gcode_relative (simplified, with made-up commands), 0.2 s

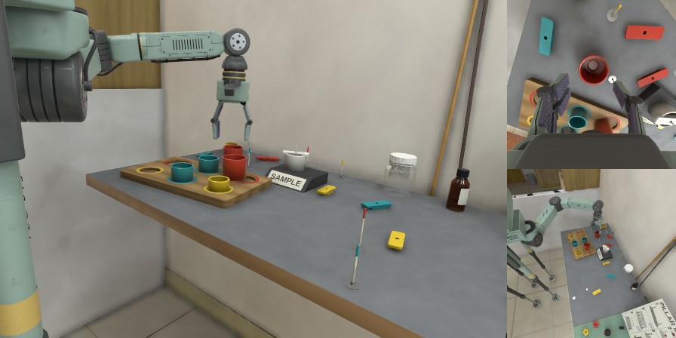R 753 47 92, -1 0 -100, 48 -88 0, 74. Base. Camera -43 -545 273, 81 52 -27, 55 -83 6

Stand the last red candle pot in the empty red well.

G91 G1 X10.5 Y2.4 Z-8.2 A-0.1 B0.1 C0.9 S74.2
